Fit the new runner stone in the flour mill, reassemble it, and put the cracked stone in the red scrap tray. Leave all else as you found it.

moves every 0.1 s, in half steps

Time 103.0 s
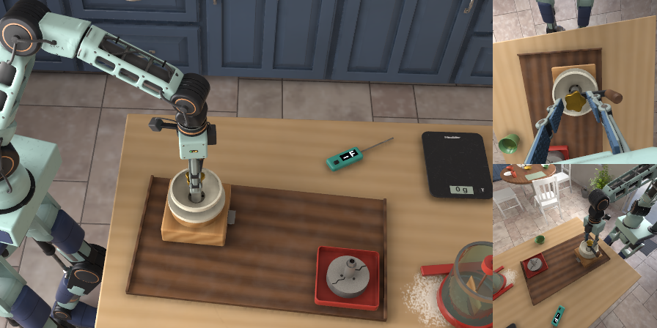C554 R477856500501600499480501598055e394763522

R500500498500392502500
R500500498500392502500
R500500500500390500500
R498500500500392500500e496496487
R498500500500392502500
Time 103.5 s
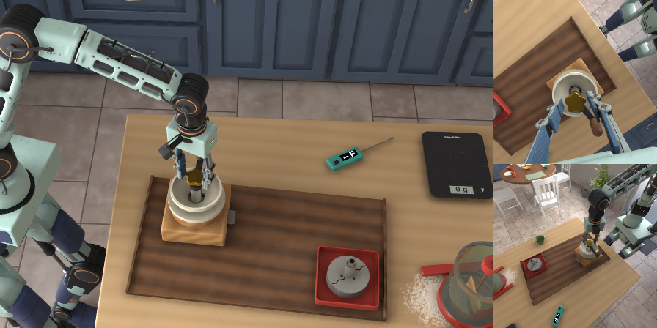C554 R477856500501600499406501533055e393761516

R500500502502390502500
R500500498502392500500
R500500498500390500500
R500500500500392500500
R500500500500400500500
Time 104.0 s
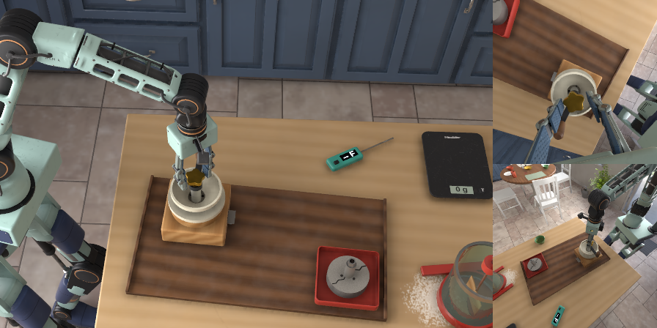C554 R477856500501600499423500436055e393761511

R500500500500438500500e500500500
R500500500500478500500
hold
R500500500500500500478
hold
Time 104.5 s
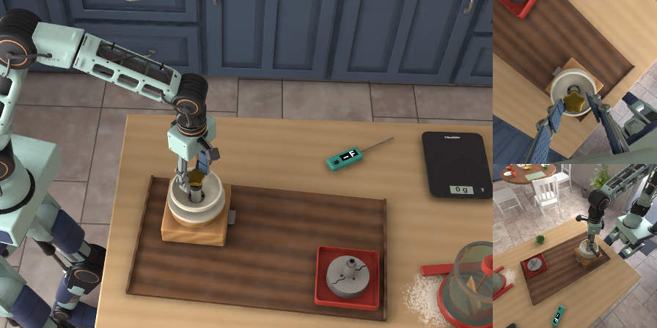C554 R477856500501600499437500423055e393761511

R500500500
hold
hold
hold
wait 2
R498500500500548500500
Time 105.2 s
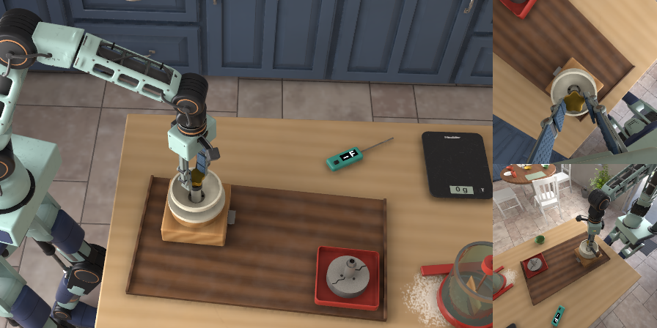C554 R477856500501600499437500423042e393761511

R498500500500594500500
R498500500500610500500
R498500500500610500500
R498500500500608500500
R500500502498610500500e500504520
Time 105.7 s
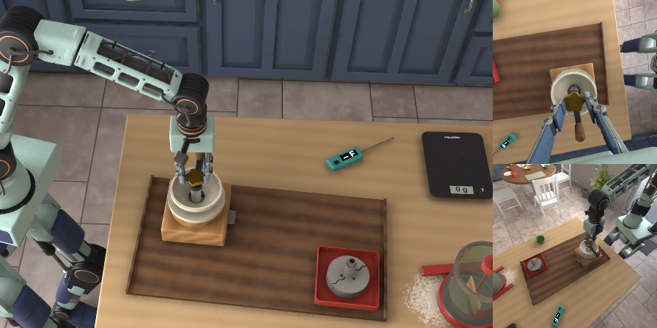C554 R476856500500600500400500509042e393761514

R500500502498608498500
R500500500498610498500
R500500500498610498500e502504523
R500500500498608498500
R502500500498610498500
